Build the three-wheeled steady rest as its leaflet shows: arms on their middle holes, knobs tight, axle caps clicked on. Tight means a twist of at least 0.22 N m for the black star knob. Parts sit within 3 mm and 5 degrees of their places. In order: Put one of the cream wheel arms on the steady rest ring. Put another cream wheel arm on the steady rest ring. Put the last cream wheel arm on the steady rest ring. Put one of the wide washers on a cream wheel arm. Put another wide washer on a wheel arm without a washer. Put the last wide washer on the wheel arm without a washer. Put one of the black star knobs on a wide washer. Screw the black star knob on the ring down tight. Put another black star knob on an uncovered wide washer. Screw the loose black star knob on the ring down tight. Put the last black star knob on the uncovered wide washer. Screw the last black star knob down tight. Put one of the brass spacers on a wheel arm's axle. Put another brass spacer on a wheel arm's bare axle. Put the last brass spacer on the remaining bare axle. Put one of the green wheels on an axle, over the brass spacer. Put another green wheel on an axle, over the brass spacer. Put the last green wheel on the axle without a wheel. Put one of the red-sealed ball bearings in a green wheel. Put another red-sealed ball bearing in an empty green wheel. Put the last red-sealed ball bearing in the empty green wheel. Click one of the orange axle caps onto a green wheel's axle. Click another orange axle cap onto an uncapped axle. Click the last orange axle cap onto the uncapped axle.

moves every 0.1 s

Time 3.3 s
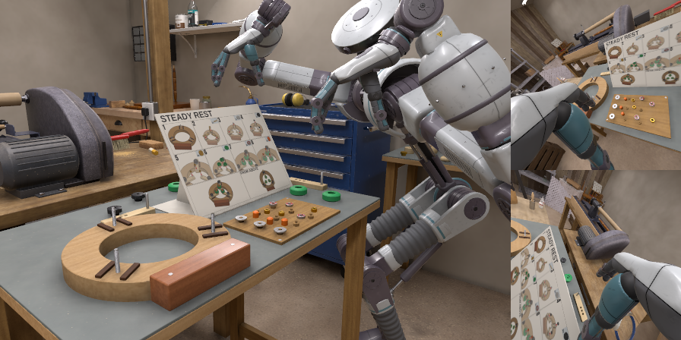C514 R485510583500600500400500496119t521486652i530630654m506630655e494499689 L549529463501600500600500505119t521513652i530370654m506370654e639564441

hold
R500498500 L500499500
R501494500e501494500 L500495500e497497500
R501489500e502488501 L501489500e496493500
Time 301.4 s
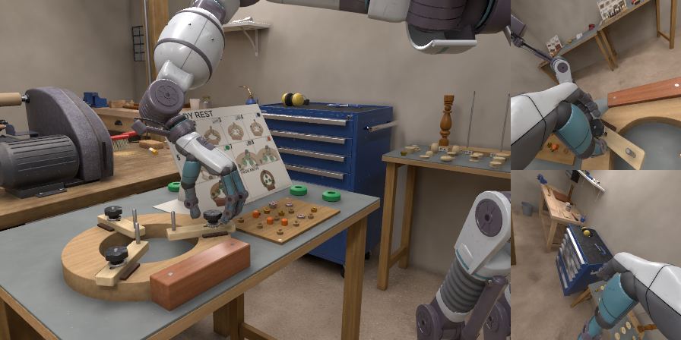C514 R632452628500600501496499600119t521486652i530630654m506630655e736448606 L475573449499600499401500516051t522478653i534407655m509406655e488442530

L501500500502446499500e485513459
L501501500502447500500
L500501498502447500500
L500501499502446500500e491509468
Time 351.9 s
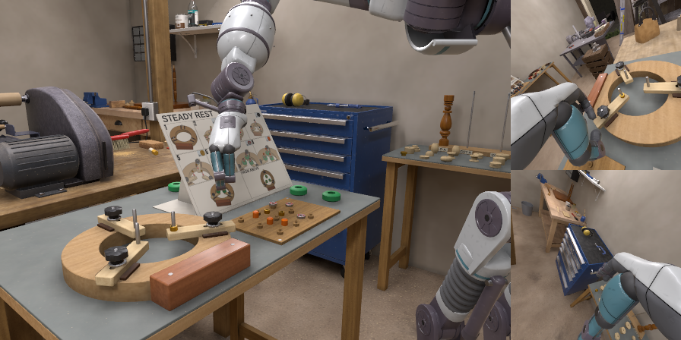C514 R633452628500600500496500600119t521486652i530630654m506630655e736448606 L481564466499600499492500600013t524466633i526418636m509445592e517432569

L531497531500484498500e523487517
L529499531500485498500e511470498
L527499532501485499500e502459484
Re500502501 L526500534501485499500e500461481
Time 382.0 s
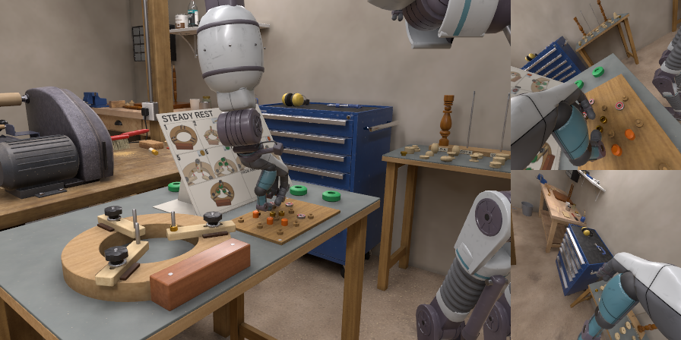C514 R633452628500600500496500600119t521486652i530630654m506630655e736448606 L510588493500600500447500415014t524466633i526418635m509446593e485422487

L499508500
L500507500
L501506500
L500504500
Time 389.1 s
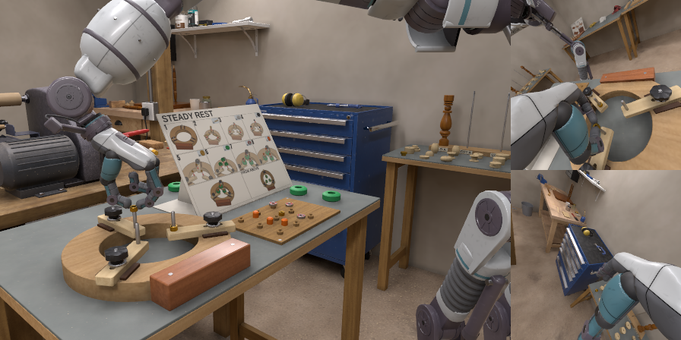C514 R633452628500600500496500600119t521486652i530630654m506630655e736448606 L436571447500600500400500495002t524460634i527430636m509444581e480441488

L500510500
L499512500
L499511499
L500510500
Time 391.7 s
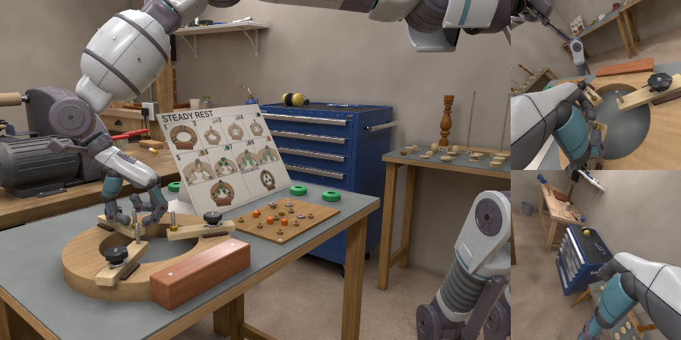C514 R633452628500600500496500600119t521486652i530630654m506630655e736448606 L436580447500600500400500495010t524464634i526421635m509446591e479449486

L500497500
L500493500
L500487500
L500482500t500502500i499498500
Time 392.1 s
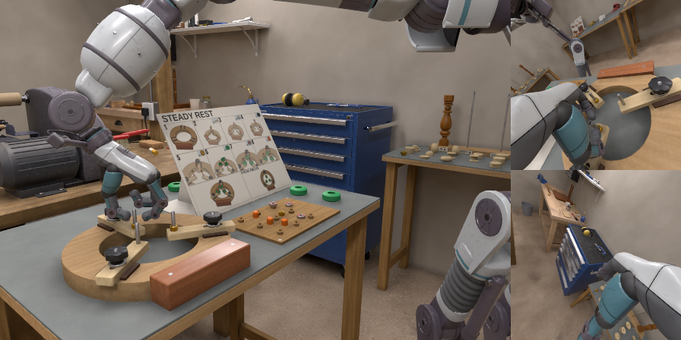C514 R632452628500600500496500600119t521486652i530630654m506630655e736448606 L436577447500600500400500495010t524463634i526420635m509445592e480447487

L503476501500501500500t500503500i499497500
L509474502500502499500
L521478508500506500500i500499500
L535487514500510500500
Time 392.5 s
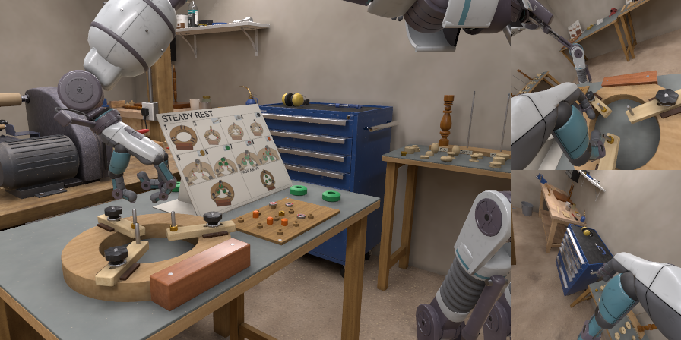C514 R632452628500600500496500600119t521486652i530630654m506630655e736448606 L442567449499600500400499501014t524466634i526418635m509445592e482435491

L544496520500513499500
L547502524499515499500e511470524
L547505527499515499500
L546507530499515499500
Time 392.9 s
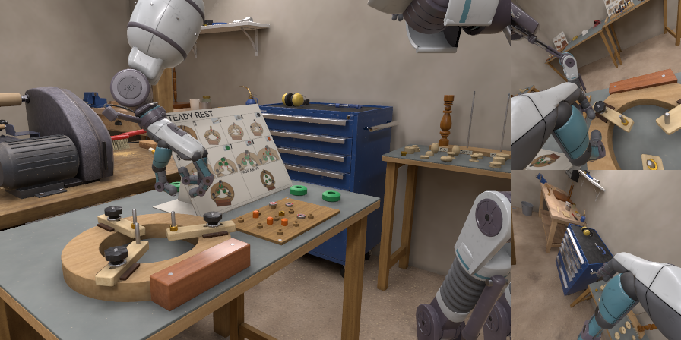C514 R633452628500600500496500600119t521486652i530630654m506630655e736448606 L461568459499600500402499522014t524466634i526418635m509445592e487421500

L544508532500514499500
L543509533500514499500
L543509534500514499500
L542509534499514500500
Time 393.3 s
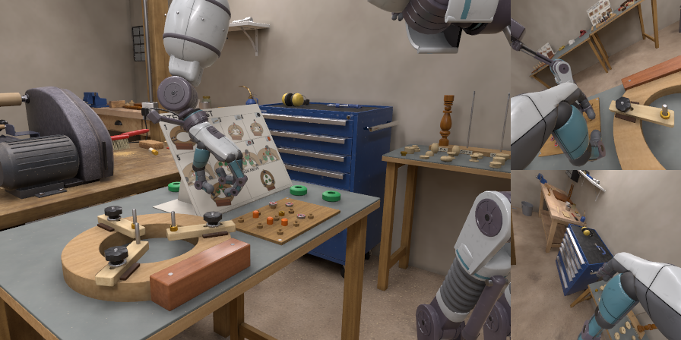C514 R633452628500600500496500600119t521486652i530630654m506630655e736448606 L480572473499600500409499542014t524466634i526418635m509445592e491414508

L543509533499514500500
L544509532500513499500
L545509530500512499500
L545509527500512499500e510501534
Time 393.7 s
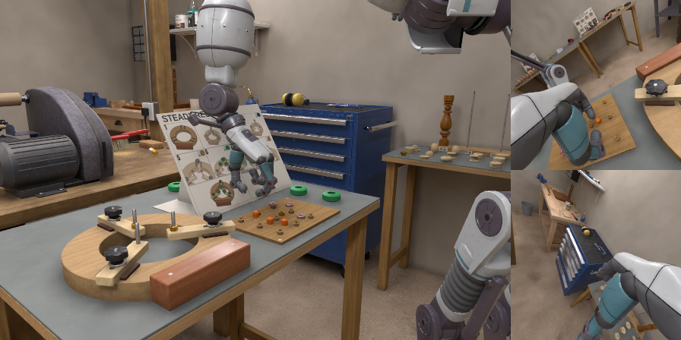C514 R633452628500600500496500600119t521486652i530630654m506630655e736448606 L498576485499600500419500559014t524466634i526418635m509445592e495412520

L542510523500511500500
L539511519500508500500
L531512514500505499500
L523513509
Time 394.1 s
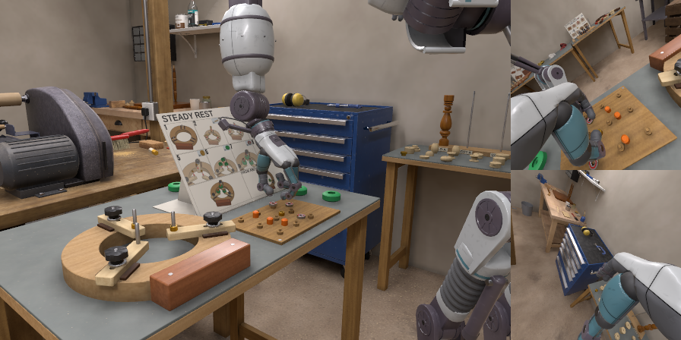C514 R633452628500600500496500600119t521486652i530630654m506630655e736448606 L514580493500600500426500567014t524466634i526418635m509445592e498415533

L513512505
L506510502
L502507501
L501504501
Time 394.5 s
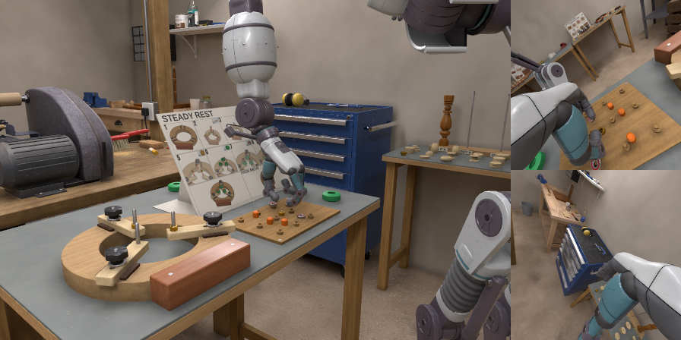C514 R632452628500600500496500600119t521486652i530630654m506630655e736448606 L516584494500600500426500567014t524466634i526418635m509445592e497419534

hold
L500500500
hold
hold
hold
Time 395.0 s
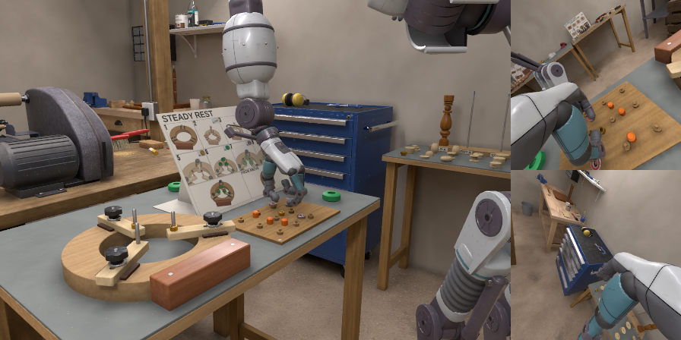C514 R633452628500600500496500600119t521486652i530630654m506630655e736448606 L516584494500600500426500567014t524466634i526418635m509445592e497420534

L500505499
L500508499
L500510499
L500510499
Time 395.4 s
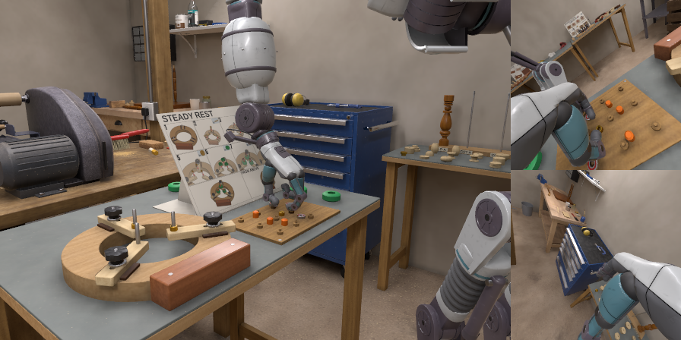C514 R633452628500600500496500600119t521486652i530630654m506630655e736448606 L516588493500600500426500567014t524466634i526418635m509445592e496422534

L500510499
L500508500
L500505500
L500504500
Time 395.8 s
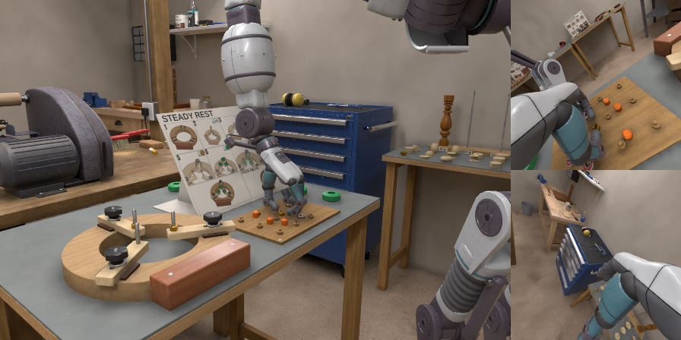C514 R633452628500600500496500600119t521486652i530630654m506630655e736448606 L516591493500600500426500567014t524466634i526418635m509445592e495426534

hold
L500501500
hold
Lt500496500i500503500
Lt500495500i500505500
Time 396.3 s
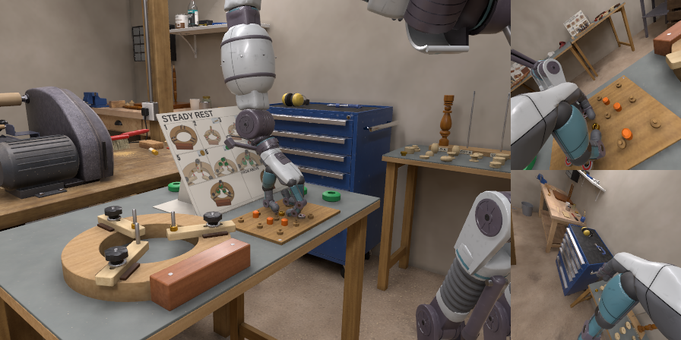C514 R633452628500600500496500600119t521486652i530630654m506630655e736448606 L516591493500600500426500567012t524464634i526419635m509445592e494426534

hold
Li501505500
Lt500499500i501505500
Lt500499500i501505500
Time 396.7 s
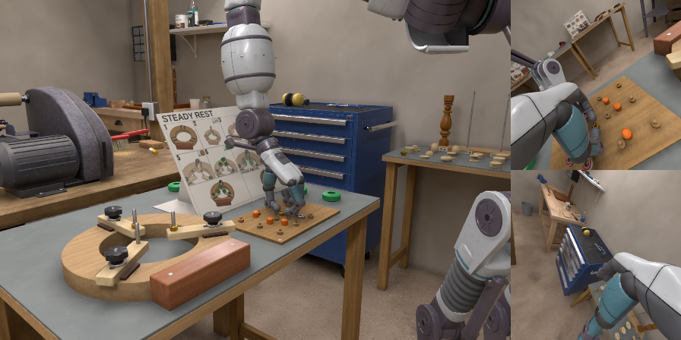C514 R633452628500600500496500600119t521486652i530630654m506630655e736448606 L516591493500600500426500567005t524461634i527425635m509445592e494426534

Lt500497500i500505500
Lt500496500i500505500
Lt500496500i500505500
Lt500500499i500501499
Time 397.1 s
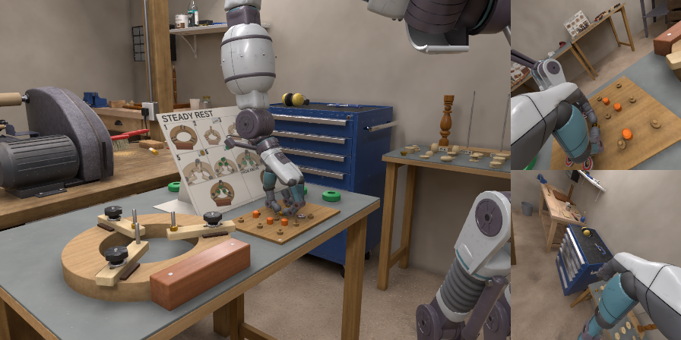C514 R633452628500600500496500600119t521486652i530630654m506630655e736448606 L516591493500600500426500567001t524459634i527429636m509445592e494426534

Lt500498498i500502498m500501498
Lt501497498i501503498m500501496
Lt501496498i501504498
Lm500500496
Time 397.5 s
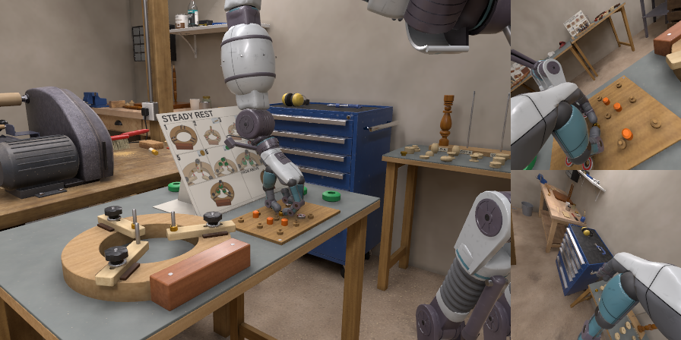C514 R633452628500600500496500600119t521486652i530630654m506630655e736448606 L516591493500600500426500567001t524459633i527429635m509446589e494426534

L500501500m500500496
Lt500496499m500500496
Lm500500496
L500500500
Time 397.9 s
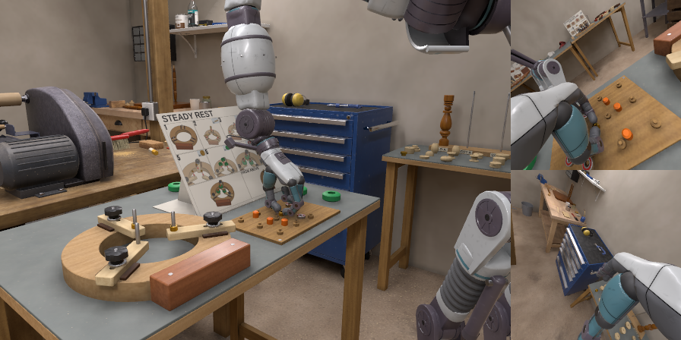C514 R633452628500600500496500600119t521486652i530630654m506630655e736448606 L516591493500600500426500567001t524459633i527429635m509446584e494426534

L500499500m500499497
L500496500
L500493500
L500490500
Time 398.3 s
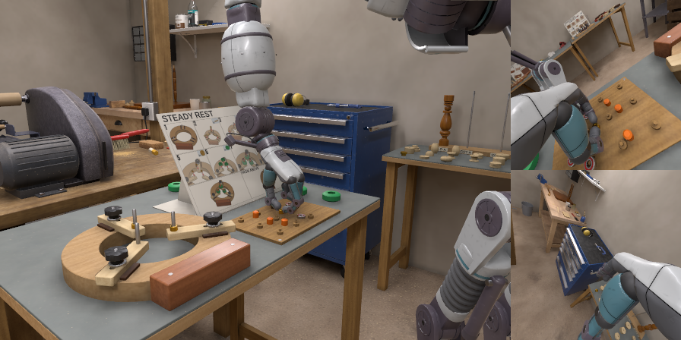C514 R632452628500600500496500600119t521486652i530630654m506630655e736448606 L516589493500600500426500567001t524459634i527429635m509445581e495425534

L499486500
L495483497500498500500
L489482491500495500500
L480483483500493500500
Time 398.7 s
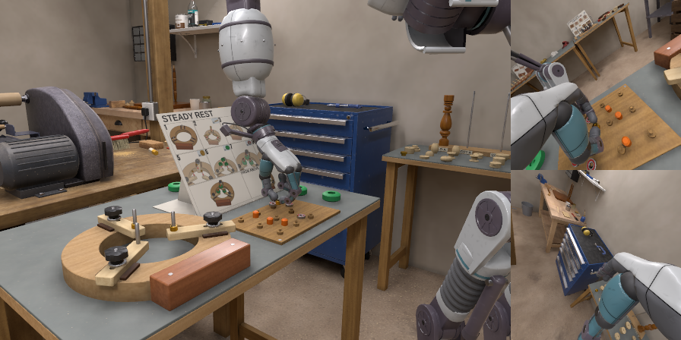C514 R633452628500600500496500600119t521486652i530630654m506630655e736448606 L513582491500600500423500563001t524459634i527429635m509445581e496418531

L472485477500492500500
L467486472500491500500
L462485467500491500500
L460485465500490500500e496492474
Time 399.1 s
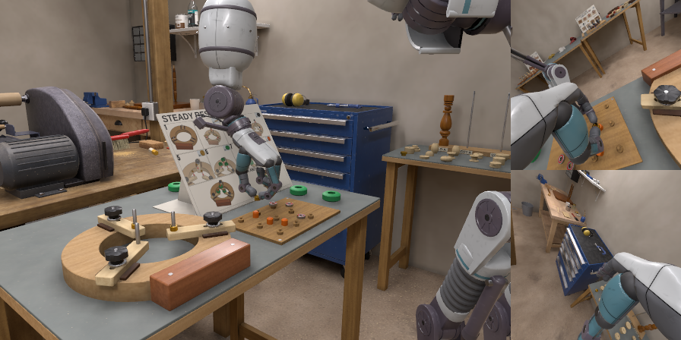C514 R632452628500600500496500600119t521486652i530630654m506630655e736448606 L500576480500600500416500554001t524459634i527429635m509445581e494412517

L460485464500490500500
L460486463500490500500
L460487463500490501500
L461487462500490501500
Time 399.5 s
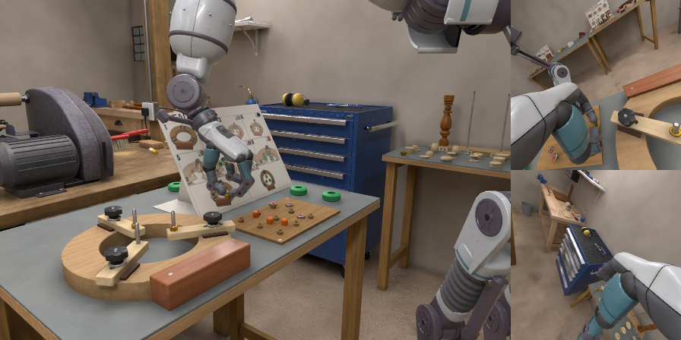C514 R633452628500600500496500600119t521486652i530630654m506630655e736448606 L481569463500600500408500539001t524459634i527429635m509445581e492412507

L461488461499491500500
L461488462499491500500
L461490462500491500500
L460491462500491501500
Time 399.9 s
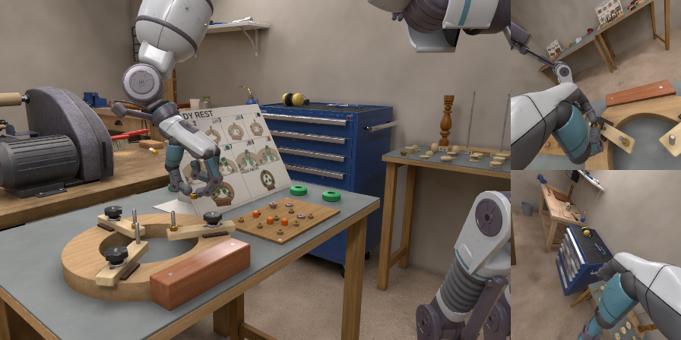C514 R633452628500600500496500600119t521486652i530630654m506630655e736448606 L465565447501600500403501526001t524459634i527429635m509445581e488416498

L460492462500491501500
L461494463500492501500
L465498467500493501500
L470503472500495501500
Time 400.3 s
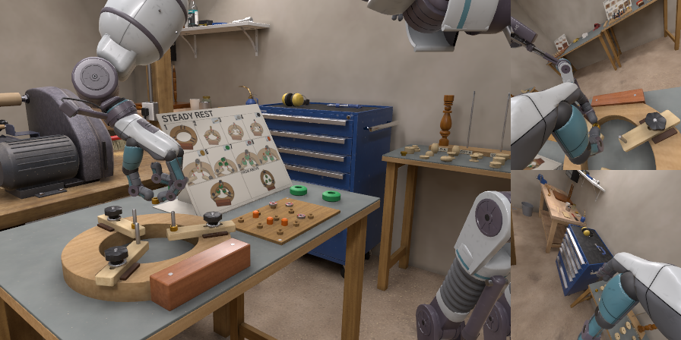C514 R633452628500600500496500600119t521486652i530630654m506630655e736448606 L451562434501600500401501516001t524459634i527429635m509445581e484427490

L476507479500497501500
L484509485500498501500
L491509492
L496508496
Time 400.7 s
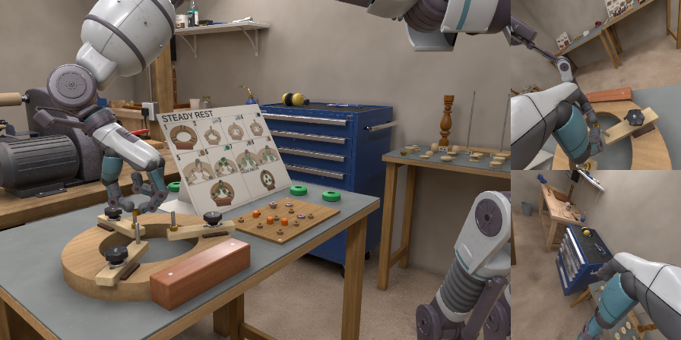C514 R632452628500600500496500600119t521486652i530630654m506630655e736448606 L443566427500600500401500512001t524459634i527429635m509445581e481437486

L499505499
L500503500
hold
L500501500
hold
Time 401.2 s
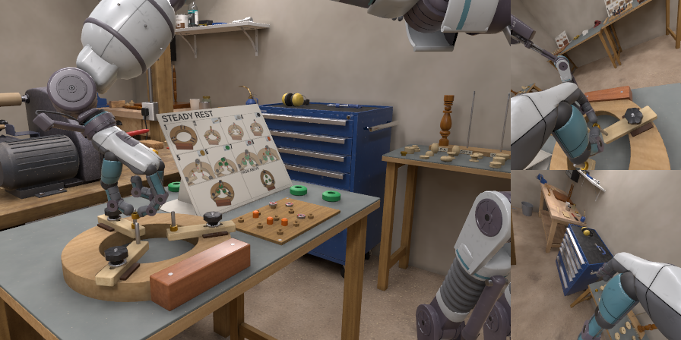C514 R633452628500600500496500600119t521486652i530630654m506630655e736448606 L442567427500600500401500512001t524459634i527429635m509445581e481439486

hold
hold
L500502500
L500504499t501496498i500503499m500500499
L500505499
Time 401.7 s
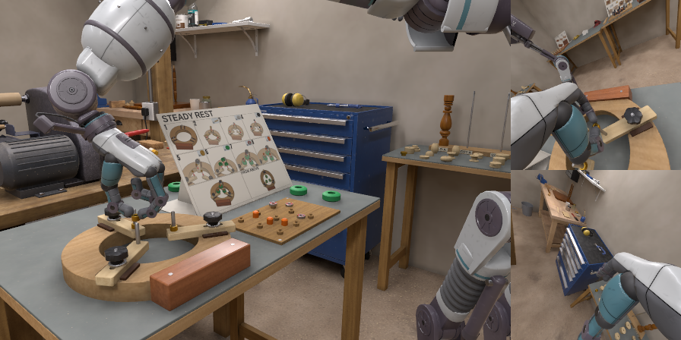C514 R633452628500600500496500600119t521486652i530630654m506630655e736448606 L443569427500600500401500512001t524459634i527429635m509445581e481439486

L500505499
L500504500
L501504500
L500503500
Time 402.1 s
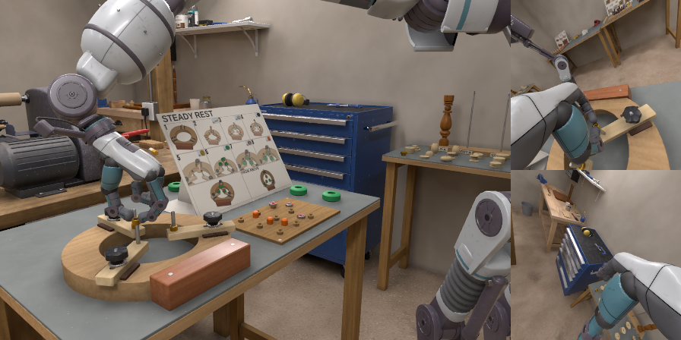C514 R633452628500600500496500600119t521486652i530630654m506630655e736448606 L442570427500600500401500512001t524459633i527429636m509445581e481441485

L500503500
L500502500
hold
L500501500
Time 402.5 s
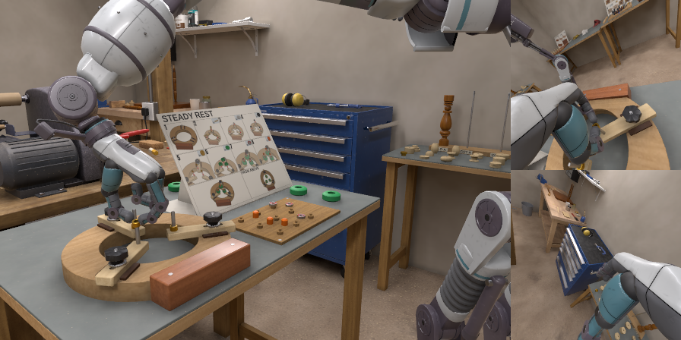C514 R633452628500600500496500600119t521486652i530630654m506630655e736448606 L443571427500600500401500512001t524459633i527429636m509445581e481441485

hold
hold
hold
L500505500
L500509500
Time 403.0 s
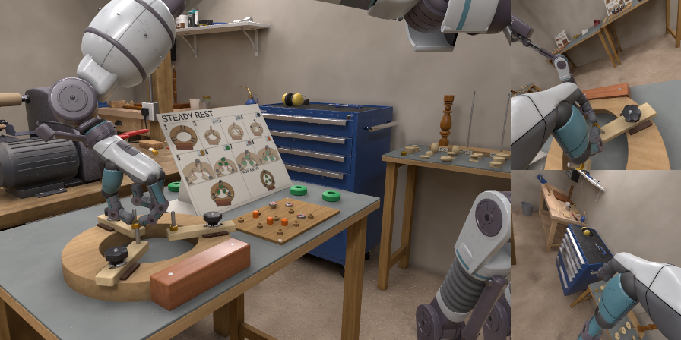C514 R633452628500600500496500600119t521486652i530630654m506630655e736448606 L443572427500600500401500512001t524459633i527429636m509445581e480442485

L500512500
L500511499
L500510499
L500509499
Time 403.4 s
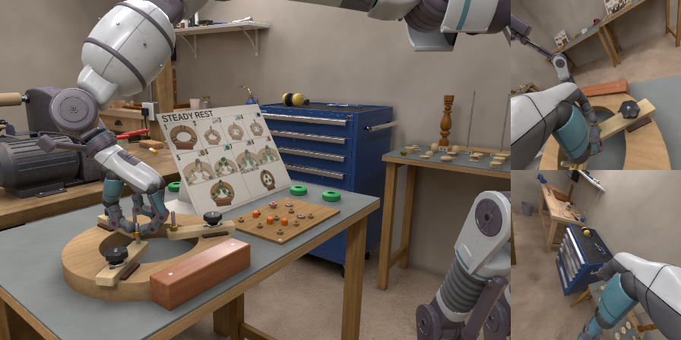C514 R632452628500600500496500600119t521486652i530630654m506630655e736448606 L442576427500600500401500512001t524459633i527429636m509445581e480445484

L500508500
L500507500
L500506500
L500505499
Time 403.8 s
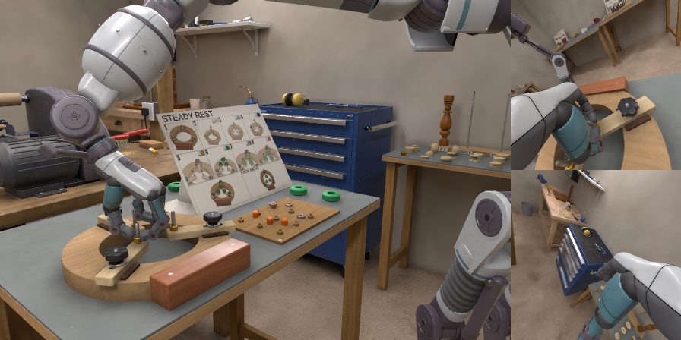C514 R633452628500600500496500600119t521486652i530630654m506630655e736448606 L443580427500600500401500512001t524459633i527429636m509445581e480448483

L500504499
L500503500
hold
hold
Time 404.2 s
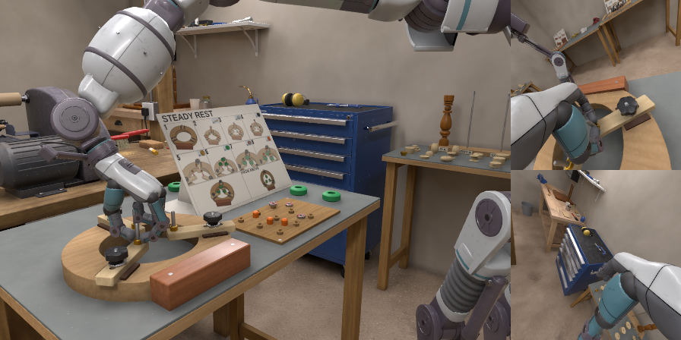C514 R633452628500600500496500600119t521486652i530630654m506630655e736448606 L443580427500600500401500512001t524459633i527429636m509445581e479448483

Lt501497499
Lt500499500i500501500
Lt500501500i500499500
hold
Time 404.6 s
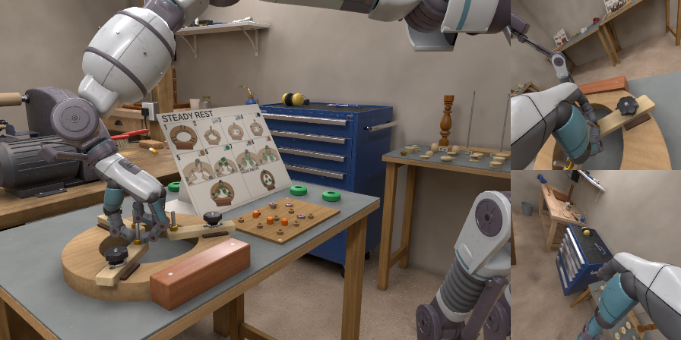C514 R633452628500600500496500600119t521486652i530630654m506630655e736448606 L443580427500600500401500512002t524459633i527429636m509445581e479448483

Lt500501500i500498500
Lt500502500
Lt500504500i499497500
Lt500506500i499492500m500501504
Lt500503500i499493500m500500507
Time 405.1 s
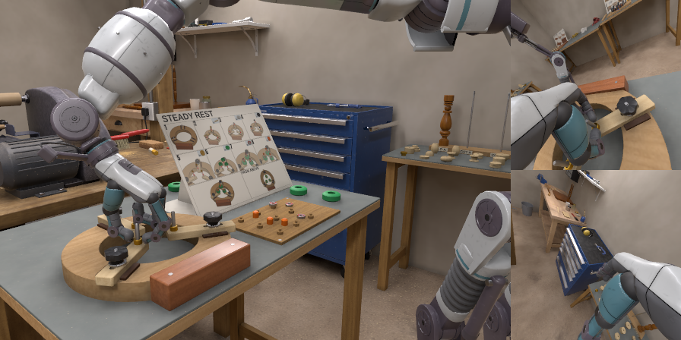C514 R633452628500600500496500600119t521486652i530630654m506630655e736448606 L443581427500600500401500512009t524464633i526423636m509446583e479449483

Lm500500508
Lt500499500m500500507
L500497500t500499500m500500505
L500492500m500500504
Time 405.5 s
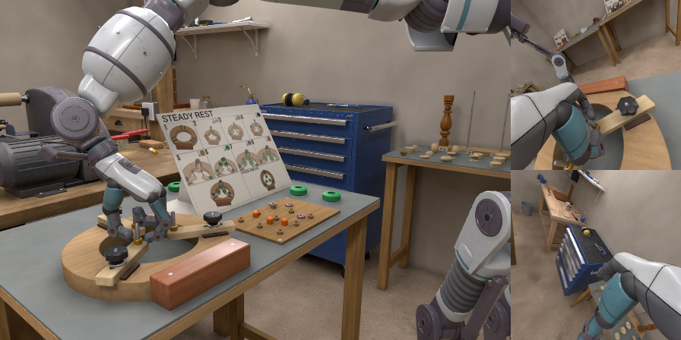C514 R632452628500600500496500600119t521486652i530630654m506630655e736448606 L443580427500600500401500512010t524464633i526420636m509446591e479448483

L500486499
L500480500
L500474500
L500471500
